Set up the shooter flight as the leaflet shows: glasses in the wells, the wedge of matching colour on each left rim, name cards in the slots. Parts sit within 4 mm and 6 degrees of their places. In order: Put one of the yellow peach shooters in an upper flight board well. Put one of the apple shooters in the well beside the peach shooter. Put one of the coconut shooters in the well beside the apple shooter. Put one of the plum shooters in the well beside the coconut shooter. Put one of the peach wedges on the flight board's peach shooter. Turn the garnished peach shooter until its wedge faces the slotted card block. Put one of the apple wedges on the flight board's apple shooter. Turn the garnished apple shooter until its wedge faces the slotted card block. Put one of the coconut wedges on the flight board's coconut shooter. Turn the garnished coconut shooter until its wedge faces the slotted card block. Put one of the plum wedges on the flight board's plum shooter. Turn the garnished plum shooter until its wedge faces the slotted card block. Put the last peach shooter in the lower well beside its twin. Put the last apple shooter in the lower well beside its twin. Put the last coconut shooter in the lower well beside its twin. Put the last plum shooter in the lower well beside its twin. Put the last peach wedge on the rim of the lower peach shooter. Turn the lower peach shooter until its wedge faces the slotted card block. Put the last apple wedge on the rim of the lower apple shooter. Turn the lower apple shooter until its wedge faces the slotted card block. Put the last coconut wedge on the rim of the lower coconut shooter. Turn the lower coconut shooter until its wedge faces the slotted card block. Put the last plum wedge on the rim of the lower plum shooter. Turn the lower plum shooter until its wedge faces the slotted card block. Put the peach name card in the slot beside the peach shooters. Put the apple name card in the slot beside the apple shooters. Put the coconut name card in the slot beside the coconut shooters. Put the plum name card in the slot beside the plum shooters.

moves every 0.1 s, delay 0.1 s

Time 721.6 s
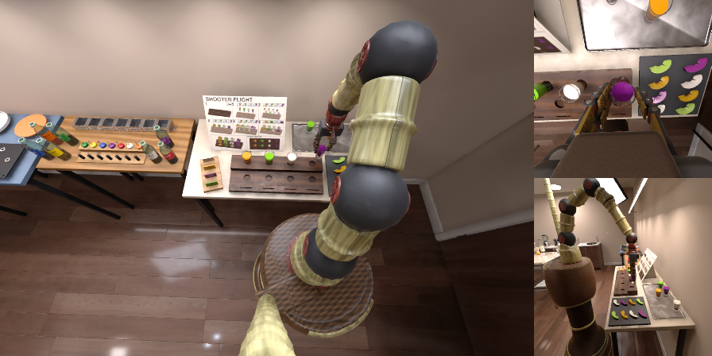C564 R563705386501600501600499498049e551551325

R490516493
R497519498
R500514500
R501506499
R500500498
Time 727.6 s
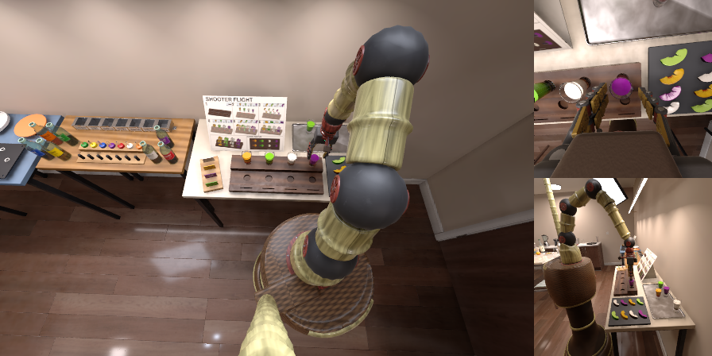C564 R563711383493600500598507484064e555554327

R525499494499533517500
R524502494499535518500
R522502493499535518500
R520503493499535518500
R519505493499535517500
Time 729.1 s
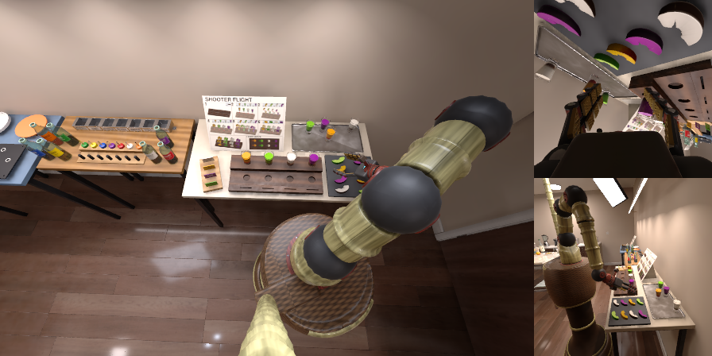C564 R596724376463565567426523437086e600579312

R508521496500522510500
R503519498500513506500
R500513499500506502500
R499508499500502500500
hold
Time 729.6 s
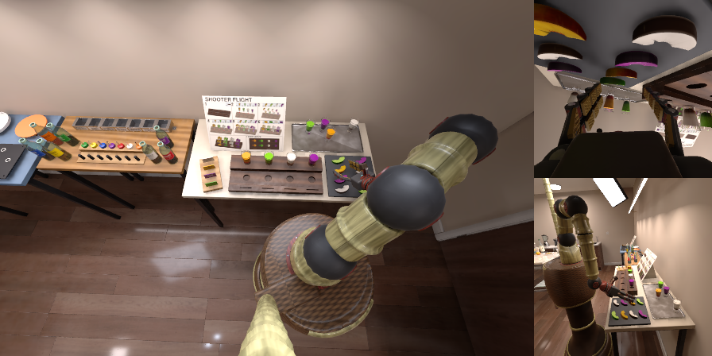C564 R598734376473561574411514456086e603588313

R498499498
R499498498
hold
hold
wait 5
R499499501
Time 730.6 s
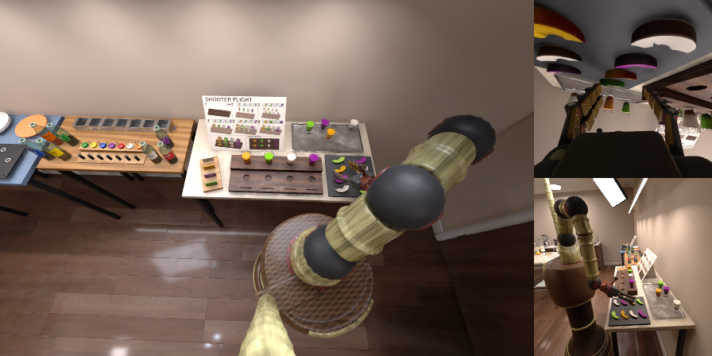C564 R598734375473561574411514456086e603589313

R500500503500499500500
R500501504
R500501504500499500500
R499500504500499500500
R499500504500499500500
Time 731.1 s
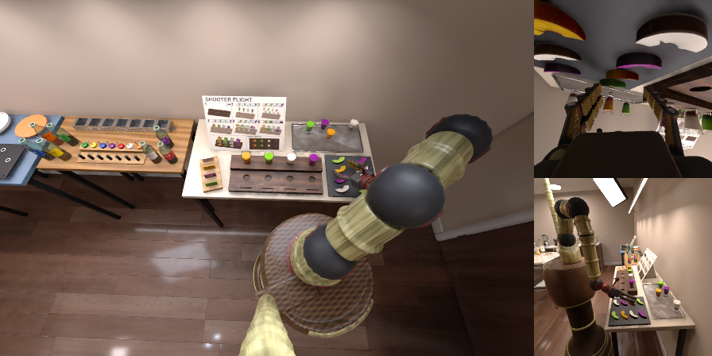C564 R598735378472561574412514454086e603590315

R499501503500499500500
R499502501
R500503499
R500503498
R499503498
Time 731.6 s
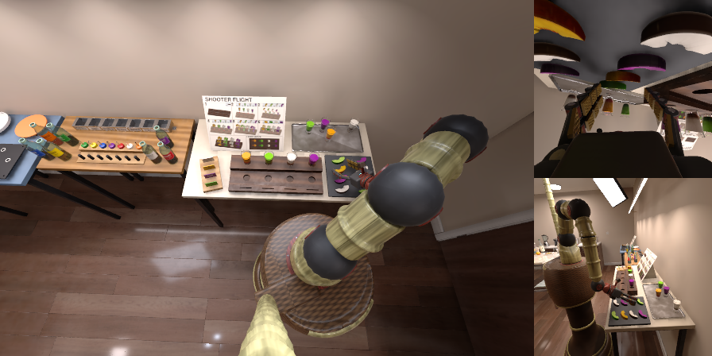C564 R598737379471561573413514453086e603592316

R499503499
R499503499
R499503499
R499504498
R500504498
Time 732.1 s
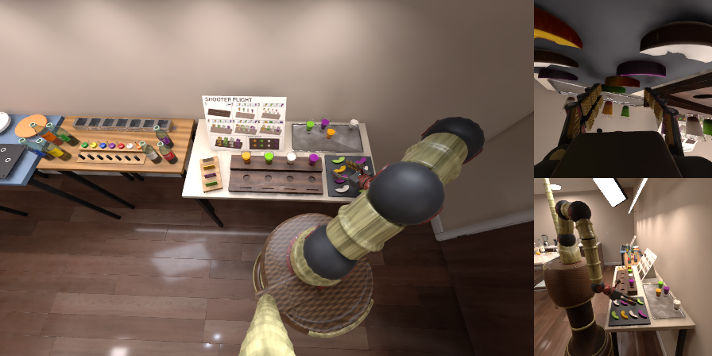C564 R598740379471561573413514454086e604595316

R500502499
hold
hold
R499498498500500499473
hold
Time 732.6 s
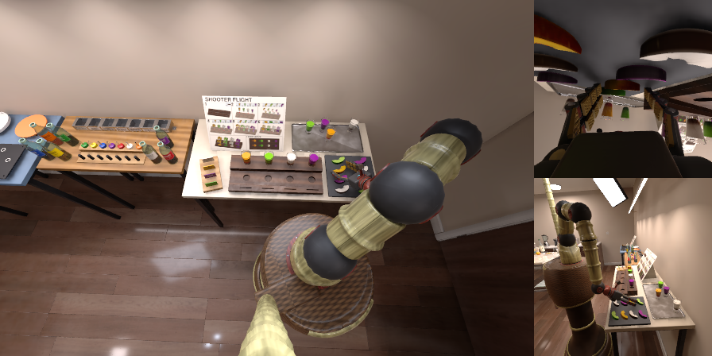C564 R598741379471562573413514454086e604595317

hold
hold
hold
hold
hold
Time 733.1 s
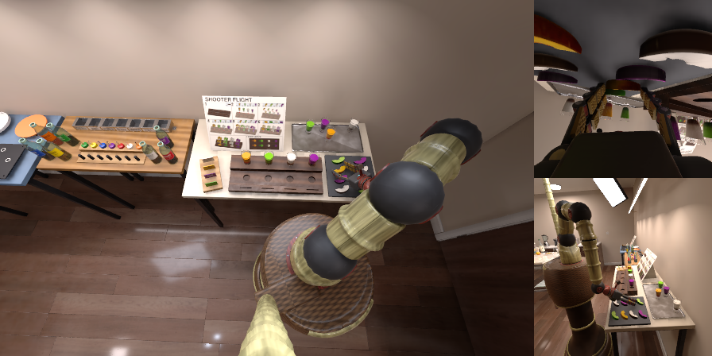C564 R598741379471562573413515454069e604595317

hold
hold
hold
R500499500
hold
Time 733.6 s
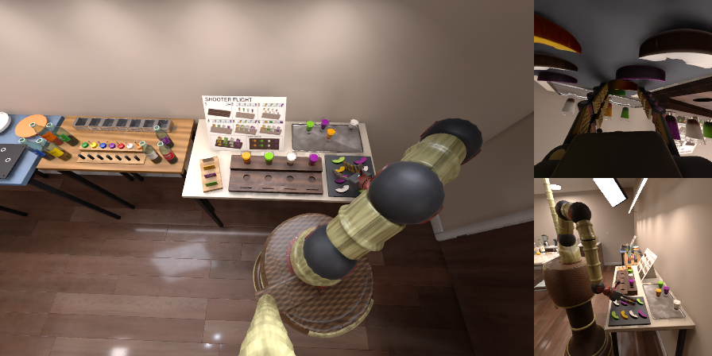C564 R598741379471562573413515454060e604595317

hold
hold
R499483499501498499500
R496466499503496497500
R488450499506492492500
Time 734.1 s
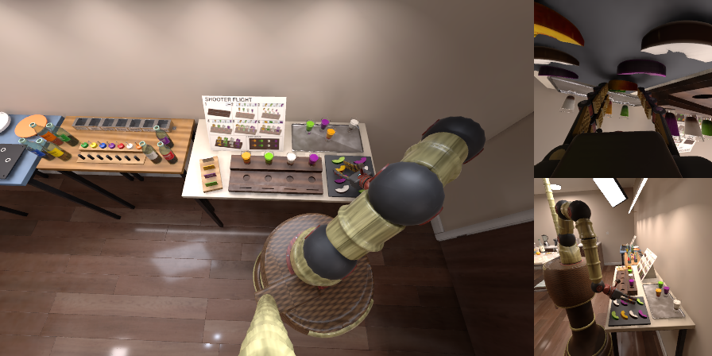C564 R598734379471561574414517451060e602589315

R476444498508487488500
R464445499511484485500
R453452499512482483500
R445461500513480482500
R441469500514479481500
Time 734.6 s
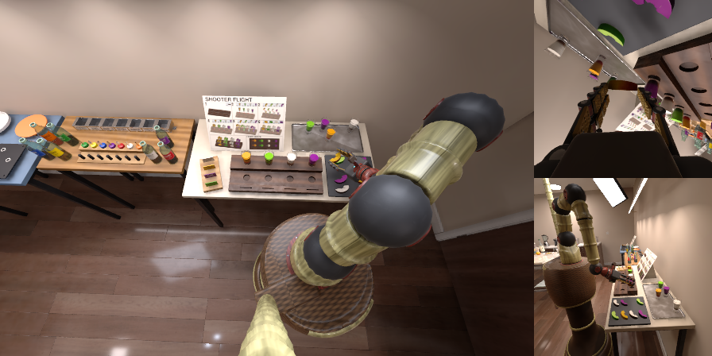C564 R578708380466556576441550437060e583568309

R437476499515478480500
R435480498516478479500e463490498
R434484498516477479500
R433488498515477479500
R433492498515477479500
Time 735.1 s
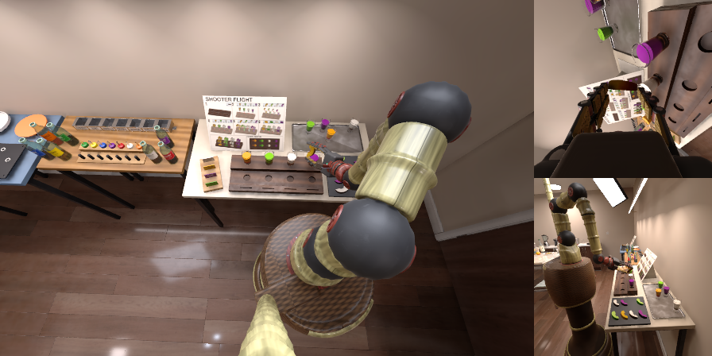C564 R543699380457550575494581442060e562562306

R432495498515477480500
R433498498515478480500
R433501498514479481500
R433505497513480482500
R435508497512482483500
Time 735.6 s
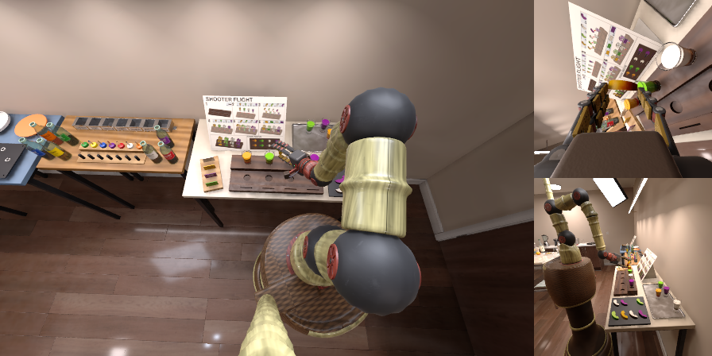C564 R507699379448550569544585472060e542565303

R440514498511484485500
R447518498509486488500e470519515
R466523498506491493500e477519526
R486525498503495497500e487520526
R497519499501498499500
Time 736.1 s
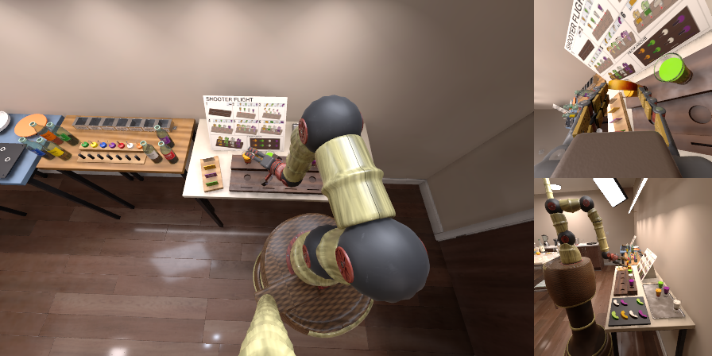C564 R485710379444551565564577495060e529573310

R501510499
R502503498
hold
hold
R500499500
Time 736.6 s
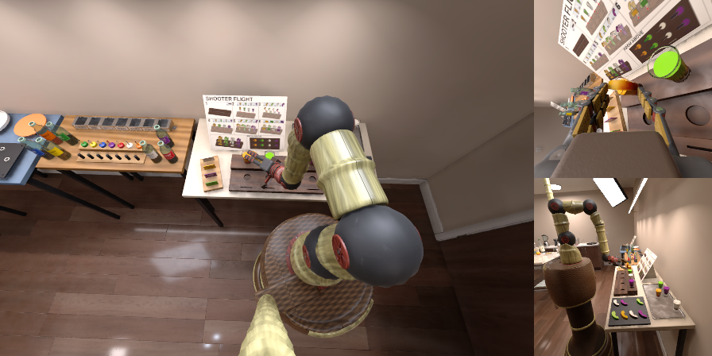C564 R484713379444551565564577495060e528576313

hold
hold
hold
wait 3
R501499501500499500500
R500500504499498500500
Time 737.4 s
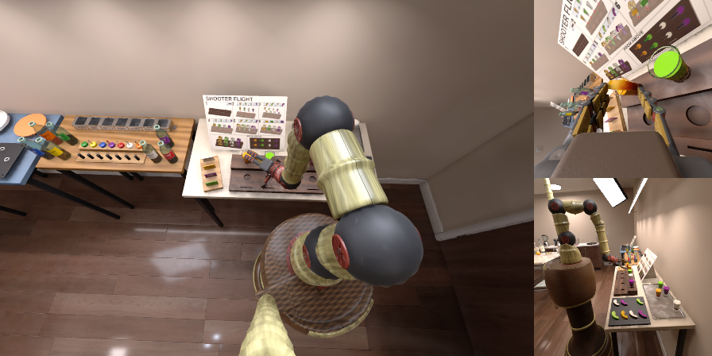C564 R484713379443551565564577495060e528576313

R500500505499497500500
R500501504
R501503501499499500500
R501504499
R500503499
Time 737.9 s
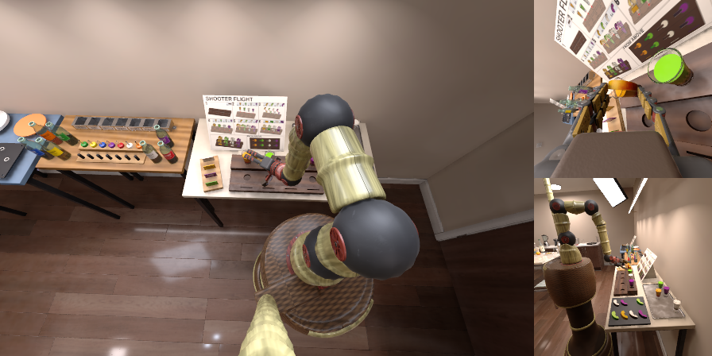C564 R484715381442552562564577496060e529577315

R500503499
R499501500
R499500500
R499500499
R500501499
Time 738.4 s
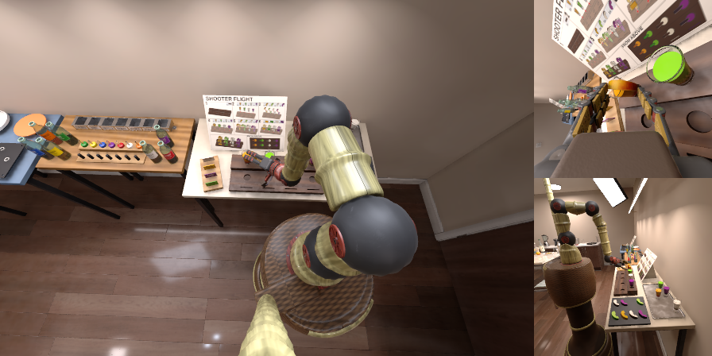C564 R483717381442552562564577496060e528579316

R500501500
R500501500
R500501500
R500501500
R500501499
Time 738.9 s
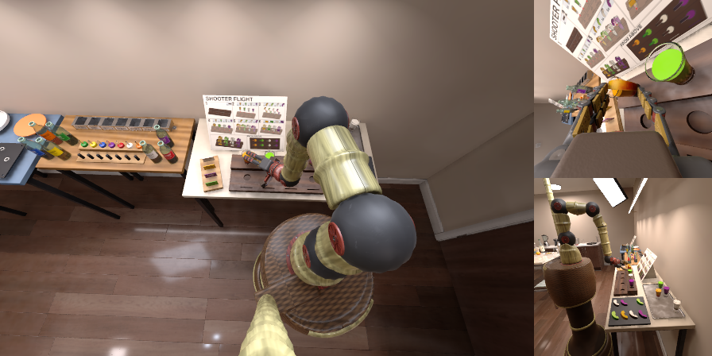C564 R482718381442552562564577496060e527580317

R501502499
R501502499e498504507
R501498499e500501500
Re500501498
hold
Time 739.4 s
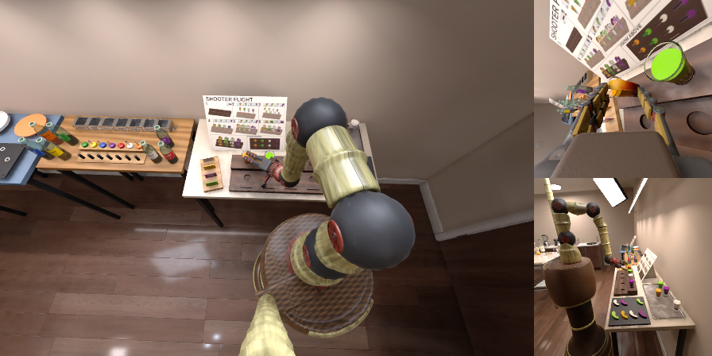C564 R483719381441552562564577496060e527581317

hold
hold
hold
R501499499501500502500
R501499499501500503500
R501499499501500504500
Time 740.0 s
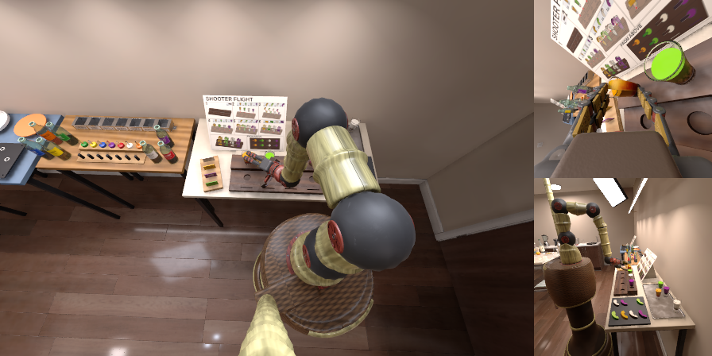C564 R483719381440550562562578497060e528582317

R500499500501500503521
R500499500501500502500
hold
hold
hold
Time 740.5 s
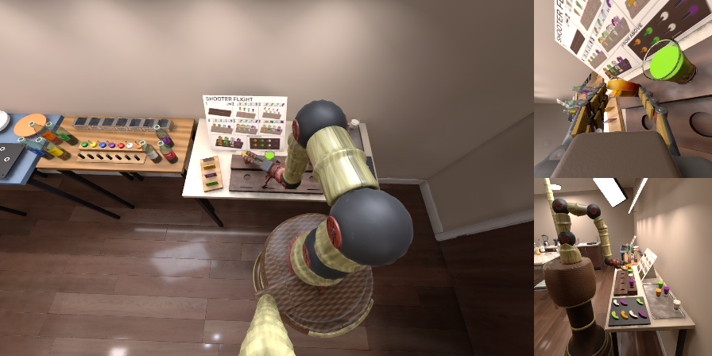C564 R482719381439548563560580498072e528584318

hold
hold
hold
hold
hold
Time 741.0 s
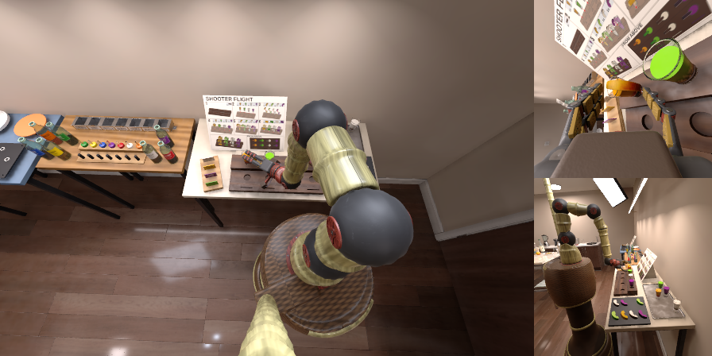C564 R482719381439548563560580497081e528584318

hold
hold
R502499500
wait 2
R502498499
hold
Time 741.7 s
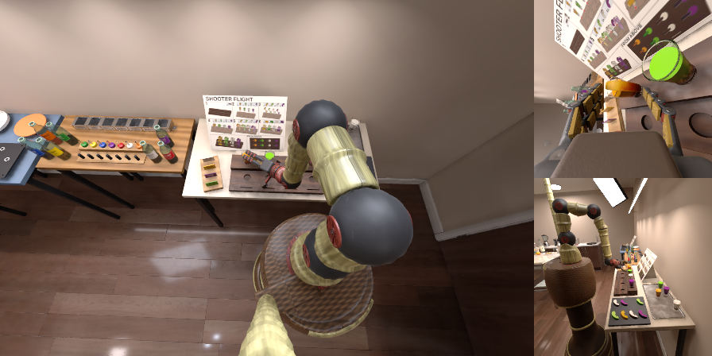C564 R483720381439548563560580497081e529584318

R502497498
R506493494
R510488490500498498500
R508479491500491493500
R503472495500483487483
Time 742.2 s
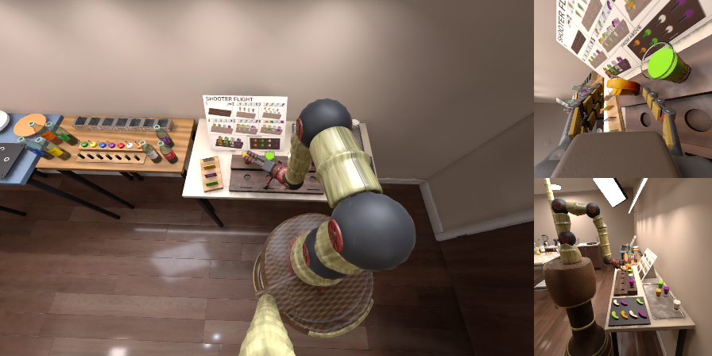C564 R485716378438549561562578499081e532577315

R498467500501475481500
R495466502501470476500
R494468505500469475500
R493471506500471476500
R493475507500473478500
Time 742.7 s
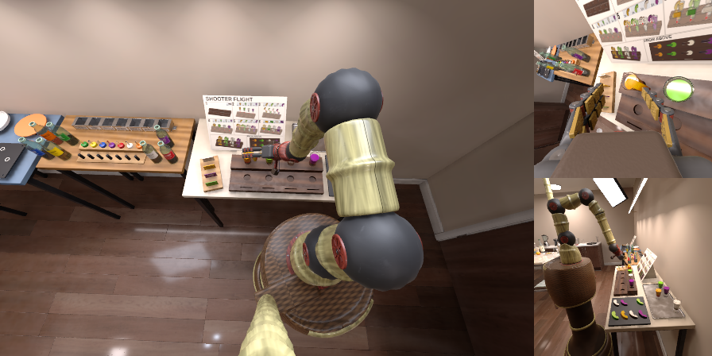C564 R483700379439573531579550536070e531554311

R492479508500475480500
R490482508500476481500
R488490509500476481500
R486499511501475480500
R488513510501473479500
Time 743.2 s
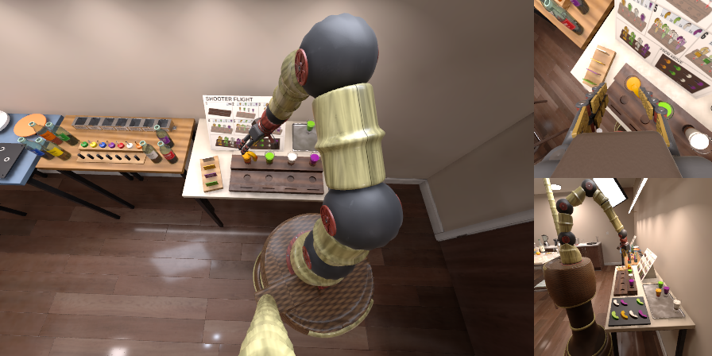C564 R478692383462592508567521571064e520544318

R492525507501471477500
R496531504501473478500
R498530502501478482500
R500524499501486488500
R502515498501494495500
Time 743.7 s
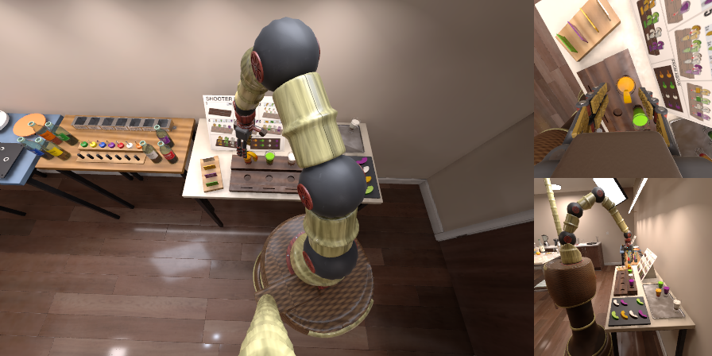C564 R476706385497600499531502595064e506554328

R502506499
R502501499
hold
hold
hold
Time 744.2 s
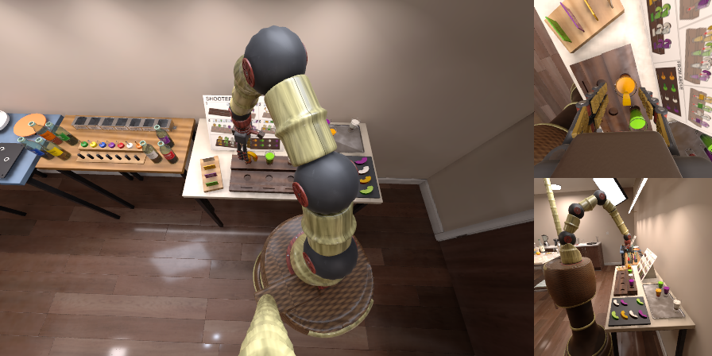C564 R475710385500600500528500596064e504556329

R502502503
R503506505
R503509504
R502510501
R501512499
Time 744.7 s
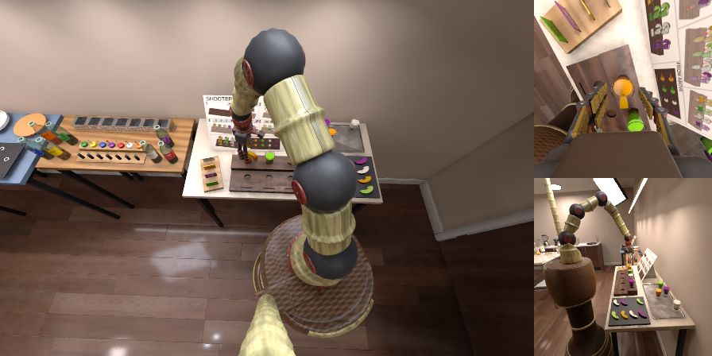C564 R476713387500600499528501596064e504559332

R501512499
R502509499
R502505499
hold
hold
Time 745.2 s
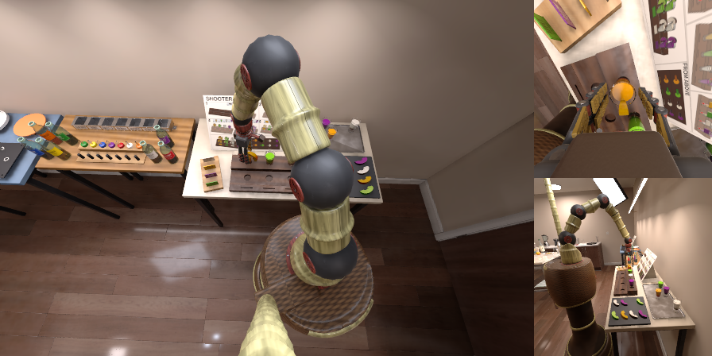C564 R476719387500600500528501596064e503562334

R501498500500500500478
hold
R501499499
hold
hold
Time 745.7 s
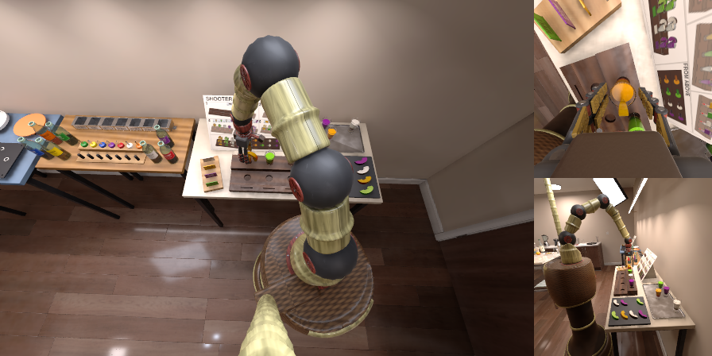C564 R476719387500600499528501596060e503562334

hold
hold
hold
hold
hold
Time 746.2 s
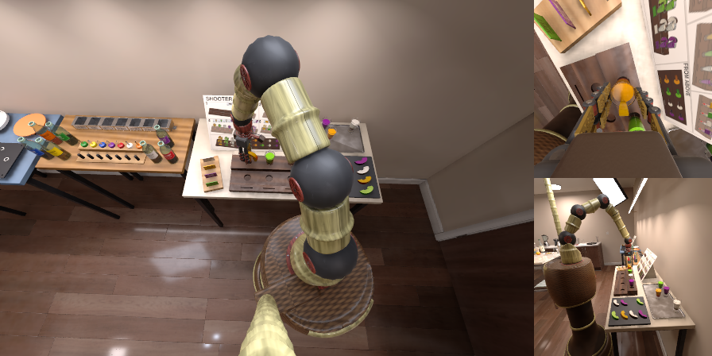C564 R476719387500600499528501596049e502562334

R501499500500500500490
hold
hold
hold
hold
hold
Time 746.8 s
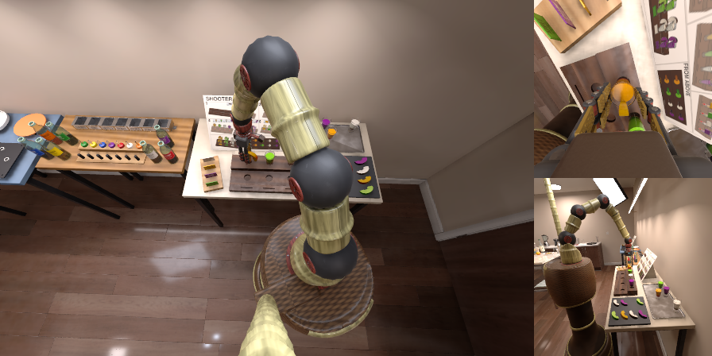C564 R476719387500600499528501596048e502563334

R502498499501509500500
R502498499501519500500
R501498499500529500500
R501498499500537501500
R501498499500544501500
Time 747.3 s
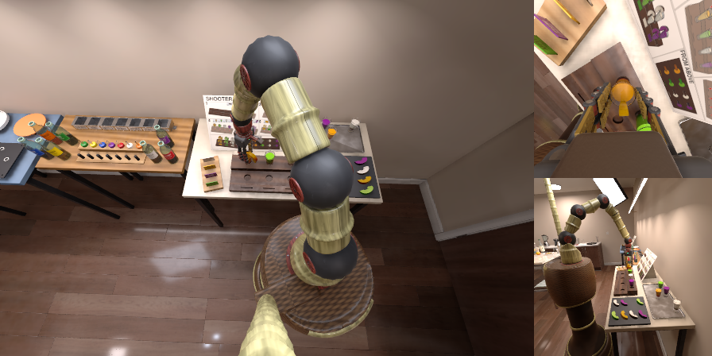C564 R476719387500600500559500581048e503562334

R502498499500548500500
R501498499500550500500
R500498499500550500500
R500498500500550501500
R501498500501551501500
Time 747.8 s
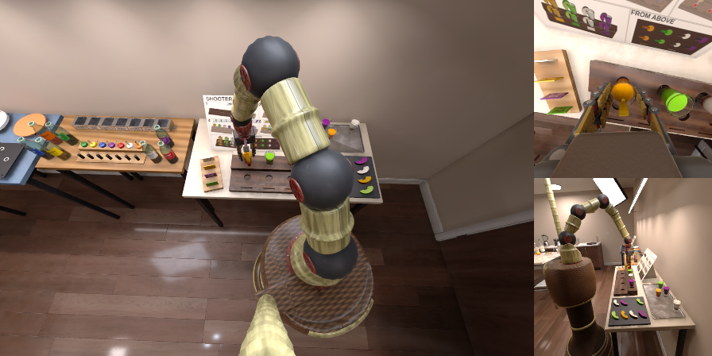C564 R476719387500600500600500503048e502562334

R501498499500551500500
R501498499500550500500
R501498500500548501500
R500498500501545501500
R501498500500540500500
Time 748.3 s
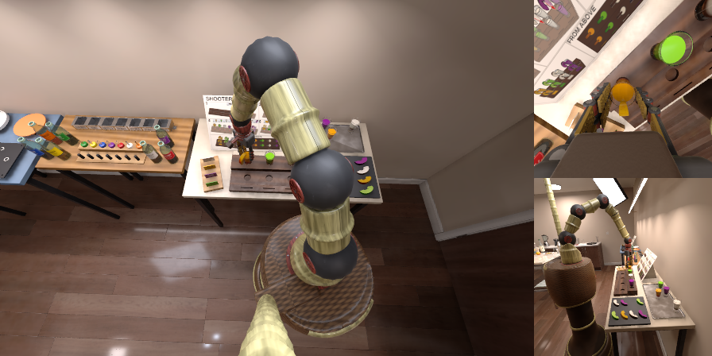C564 R476719387500600501561500421048e502562333

R501498500500535500500
R501498500500530501500
R501499500501526501500
R501499500501520500500
R501499500500515500512
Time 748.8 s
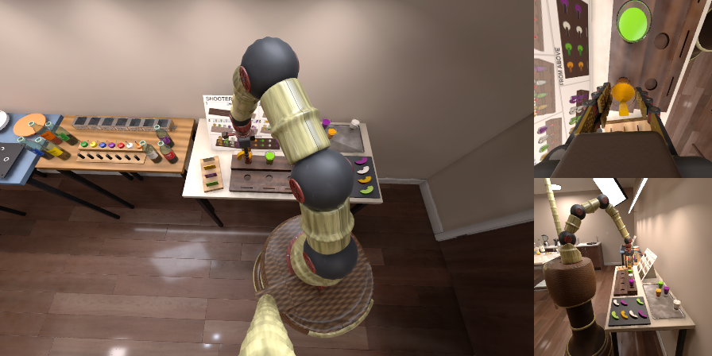C564 R475719387501600501506501400048e502563333

R501499500500508500500
hold
hold
hold
hold
hold
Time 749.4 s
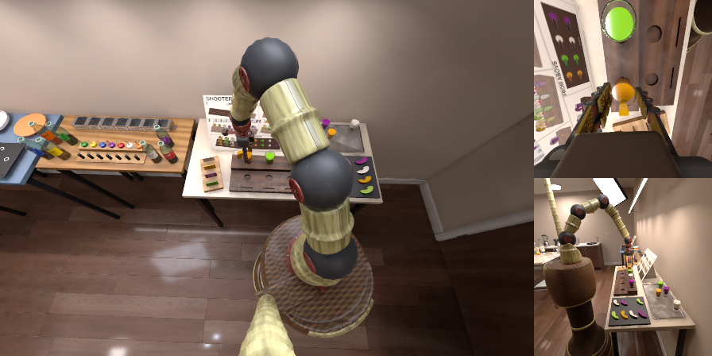C564 R475719387501600500496500400048e502563334

hold
hold
hold
hold
hold
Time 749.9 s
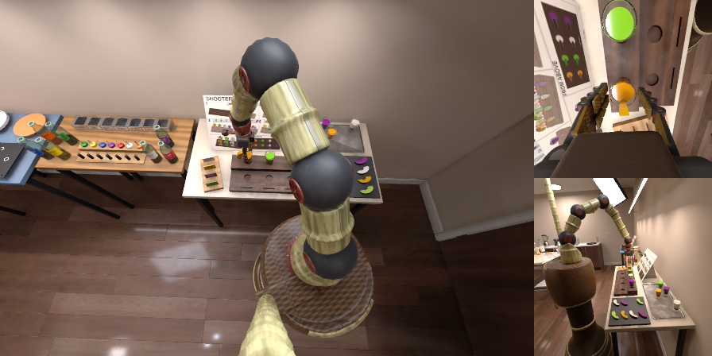C564 R475719387501600501496501400060e502563333

R501486499
R504474499501501501526
R516469500502503503500
R532473500503505504500
R548477502505507506500
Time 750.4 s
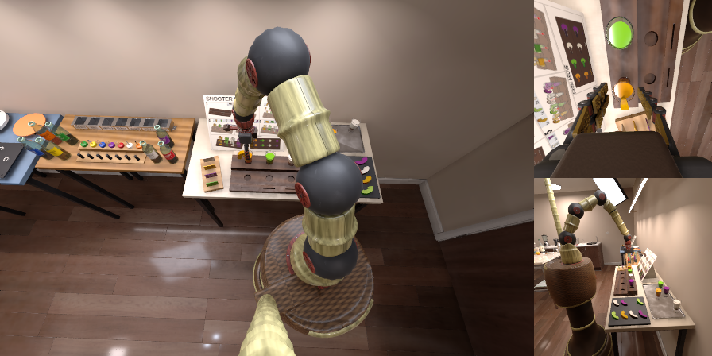C564 R482708387497600504492504400062e510554328

R559481502506509507500
R564486502506511508500
R564489503507512509500e541489492
R564492502508512509500
R565494501509513509500
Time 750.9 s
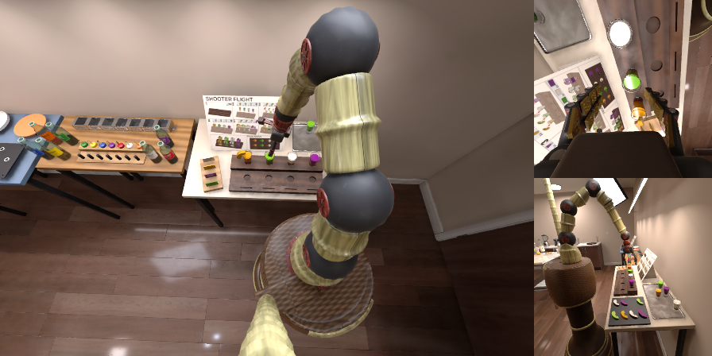C564 R514701389483597519471513405086e532546320

R565496501509514509500
R565498501510514510500
R564501501510514510500
R563503501509514510500
R562505503509514510500
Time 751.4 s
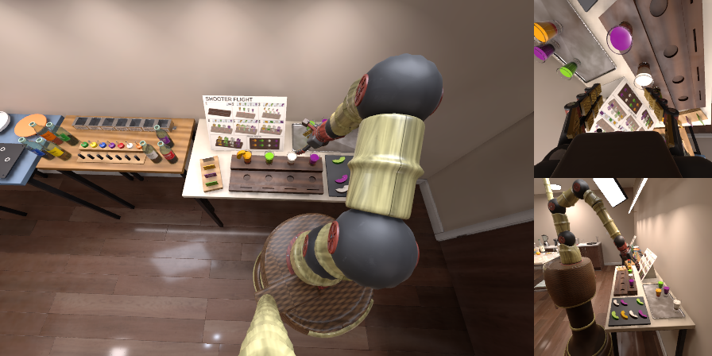C564 R549701391471586541444520420086e552555306

R562508503510514510500
R562512502510514509500
R561516501509513509500
R558522502508513509500
R554529502508512508500
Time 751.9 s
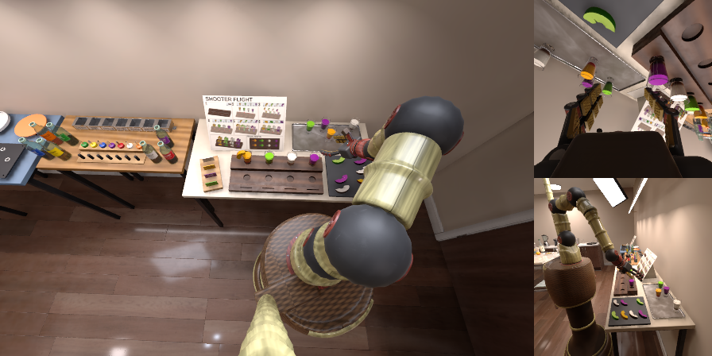C564 R583710393469572562422518440086e571572305

R545539501508511507500
R535546500507510506500
R519544500505508505500
R506536499503505503500
R499523499
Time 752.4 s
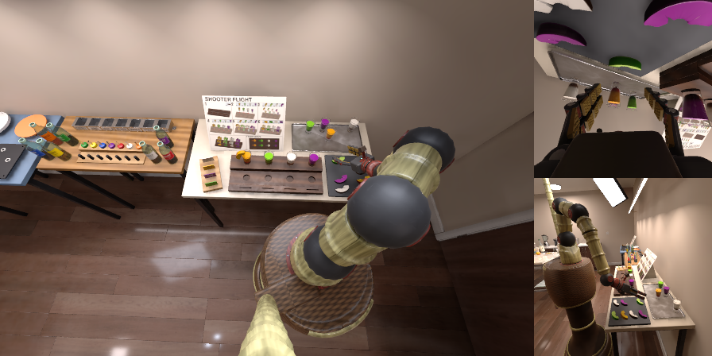C564 R599732394471561574412514454086e585596309

R497511499
hold
hold
R499499499
hold
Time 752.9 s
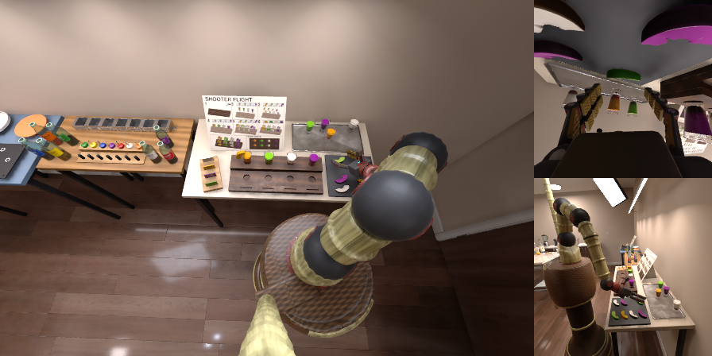C564 R599735394472561574412514454086e586599310

hold
hold
R498498499
R497498499
hold
hold
